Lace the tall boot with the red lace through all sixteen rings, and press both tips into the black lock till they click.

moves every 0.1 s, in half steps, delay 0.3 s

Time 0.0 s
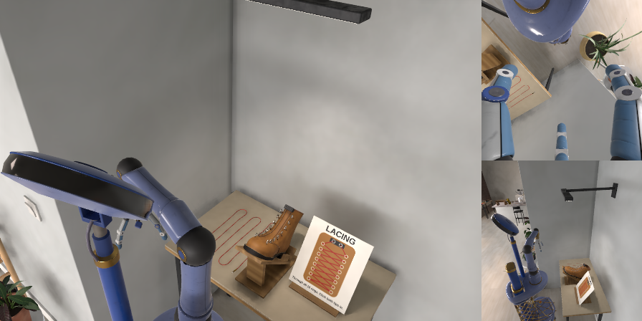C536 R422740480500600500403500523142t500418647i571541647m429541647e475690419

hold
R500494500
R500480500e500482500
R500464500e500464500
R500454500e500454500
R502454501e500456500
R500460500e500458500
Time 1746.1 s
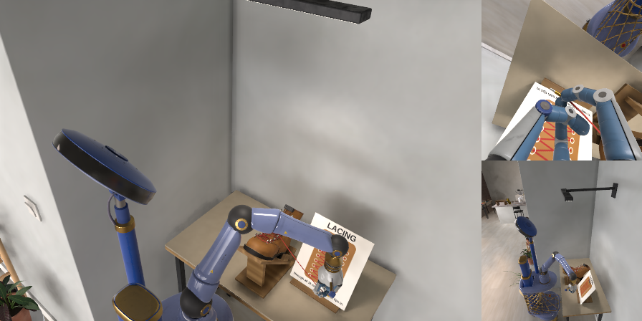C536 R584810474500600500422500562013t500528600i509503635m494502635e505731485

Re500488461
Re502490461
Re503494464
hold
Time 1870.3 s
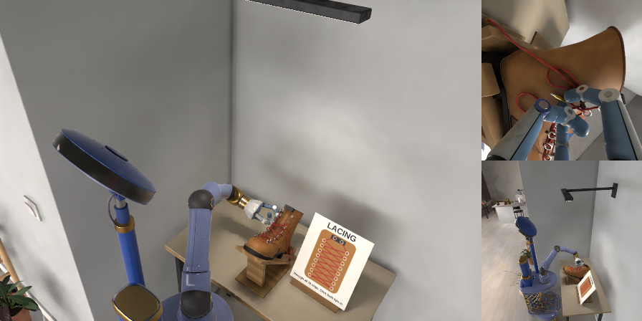C536 R543802556582529451523404481019t500527598i511507632m490507632e468744520

Rt500501502i495497497m504497498
Ri494498496m505497497
Rt500500499i495498498
Rt500499499i495499498m504499498
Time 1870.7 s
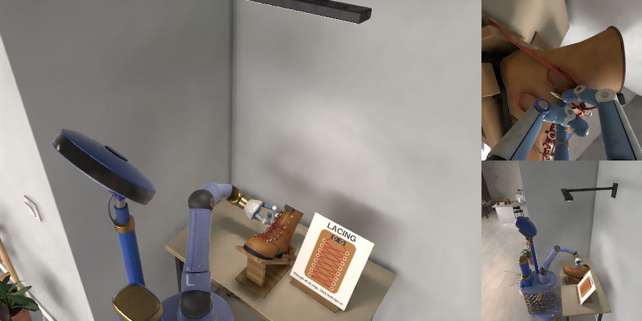C536 R543802556582529451523404481014t500527599i509504633m492504633e468744520

hold
Rt500499499
hold
hold
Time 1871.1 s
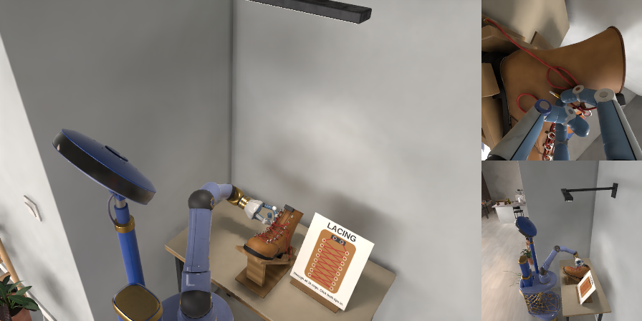C536 R543802556582529451523404481013t500527598i508503633m492503632e468744520

R499498502t500501501
R497496503
R494496504
R492494503
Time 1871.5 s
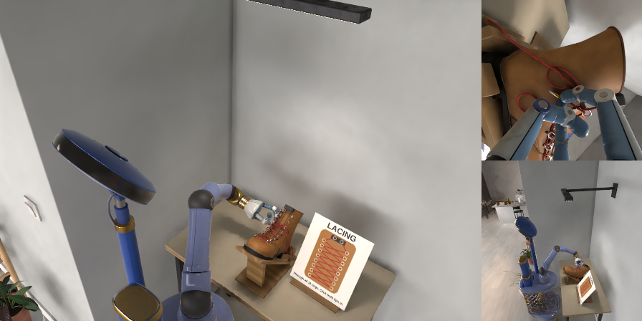C536 R543802556582529451523404481013t500527598i508503633m492503633e468744521

R491492505
R491490505
hold
hold
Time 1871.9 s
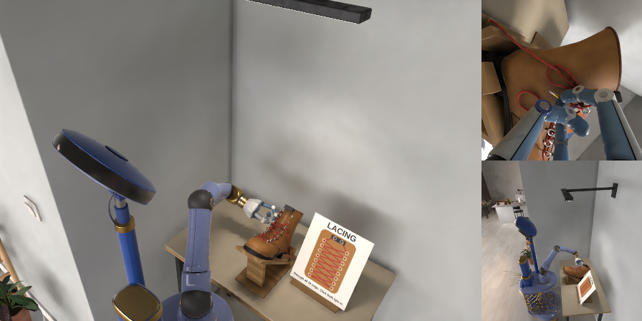C536 R541801557582529451523404481013t500528599i508503633m492503633e468744520

hold
R492486503508500512500
R482470505519500526500
R475454506531502538500
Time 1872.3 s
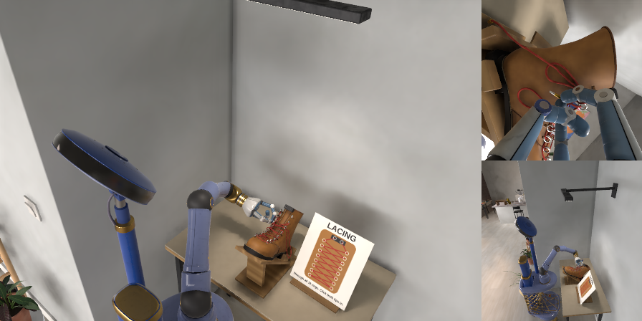C536 R541800558582529451523404481013t500528599i508503633m492503633e468743520

R469444510536502547500
R465438510538502552500
R460432511538502552500
R453424512536502551500
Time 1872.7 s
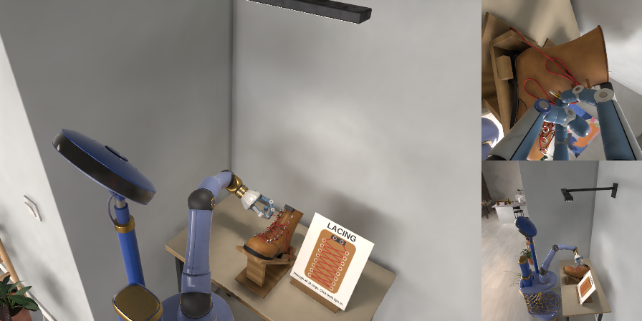C536 R535792559571558459545419464013t500527599i508503633m492503633e470734510

R448420514535504549500
R442418516534504551500
R442418516533502548500
R442420518530500535500
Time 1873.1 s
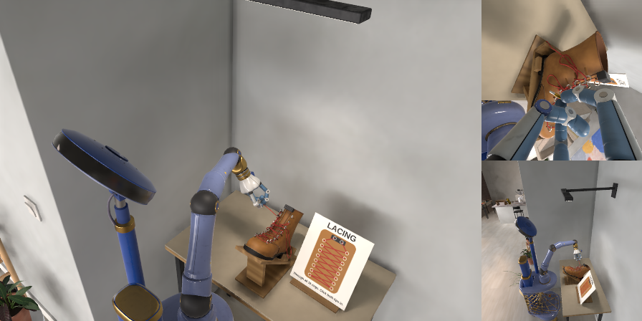C536 R525778563544587479569452445013t500528599i508503633m492503633e474727498

R441422519528500521500
R439420523527500514500
R441422524526498511500
R441424524525498509500
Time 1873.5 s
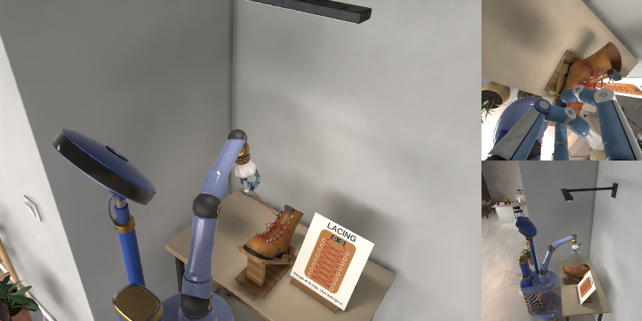C536 R511761567520598500577484438013t500528599i508503633m492503633e475725493

R441422524525498507500
R441422524526498510500
R441422524526498510500
R441422524526498510500
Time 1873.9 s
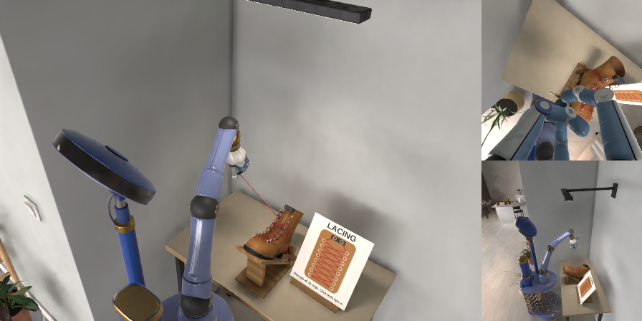C536 R498744572514597519579501438013t500527599i508503633m492503633e473724493

R442426522525498509500
R452440518519498506500
R467458516515498505500
R482478510
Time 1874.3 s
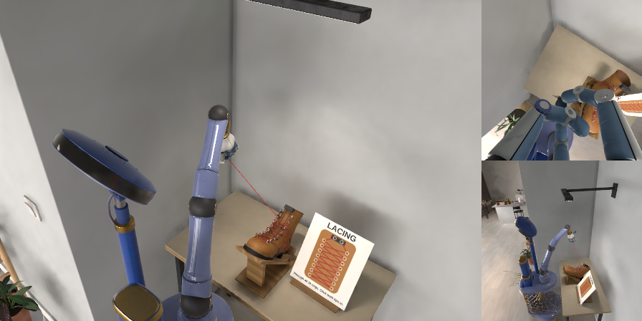C536 R486727578507593537579517441014t500528599i508504633m492503633e472726497

hold
hold
hold
hold
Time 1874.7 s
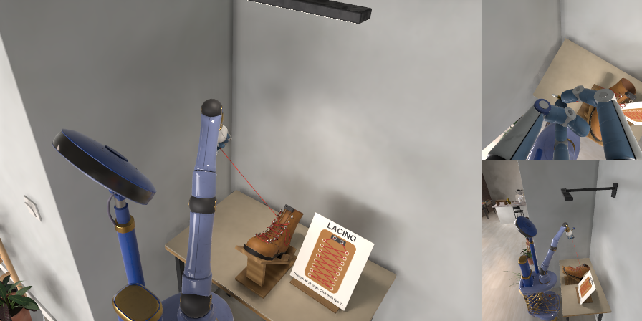C536 R481722580505590544579523443013t500527599i508503633m492503633e472730504

R500498500e499492493
R500488500e499484493
R501474498e499474497
R500462500e500464500
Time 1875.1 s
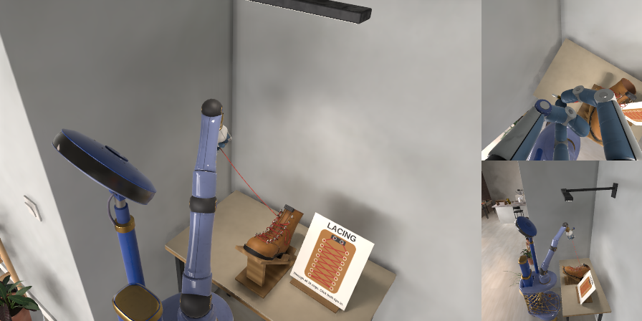C536 R481722580505590543579523443014t500528599i508503633m492503633e472730504

R500452500e504470520
R500444500e504472526
R501444503e501464512
R500448500e499456502
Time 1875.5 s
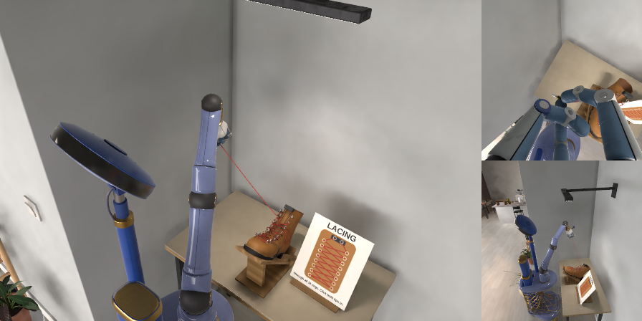C536 R481714579505590544579523443014t500528599i508503633m492503633e472724505

R500450500e500454500
R501450503e500454500
R501452503e500454500
R500452500e500454500
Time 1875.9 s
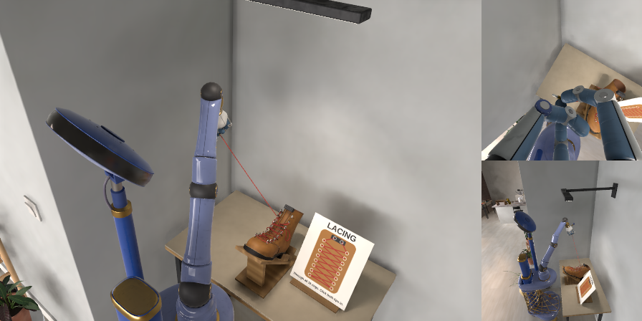C536 R481702580505589544579524443014t500528599i508503633m492503633e472715507

R499452502e500454500
R499450502e499454497
R502450501e500454500
R502456501e501454498
